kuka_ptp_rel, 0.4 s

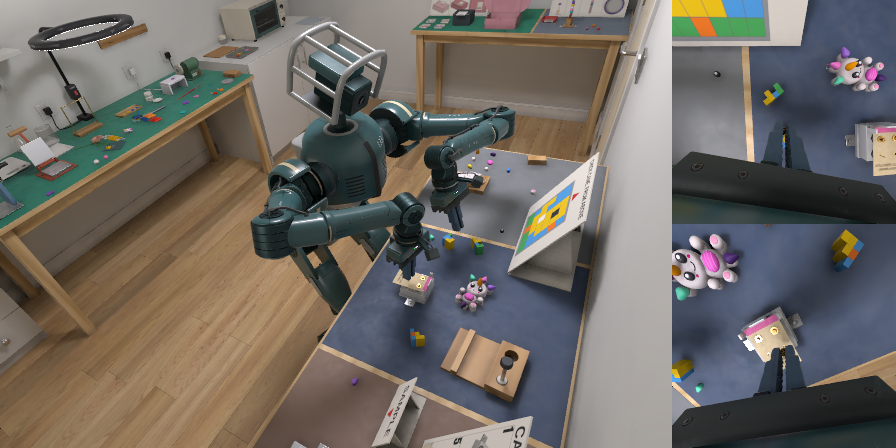R joints 120 42 -113 118 -71 79 -111, 388 -157 78, 1 0 -100, 0 -100 0, 6. L joints 95 28 -82 123 80 -98 93, 391 61 89, 33 1 -94, 0 -100 -1, 6. Torso joints 247. Base. Camera 826 -714 859, -60 48 -64, 70 70 -13

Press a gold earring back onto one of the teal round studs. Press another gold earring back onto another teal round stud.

R: PTP_REL {A1 -0.90, A2 0.07, A3 -0.47, A4 0.97, A5 -1.24, A6 -0.99, A7 0.92}
R: GRIP(0.2)
L: PTP_REL {A1 0.00, A2 -0.04, A3 0.00, A4 -0.05, A5 0.00, A6 -0.01, A7 -0.01}
L: GRIP(0.3)
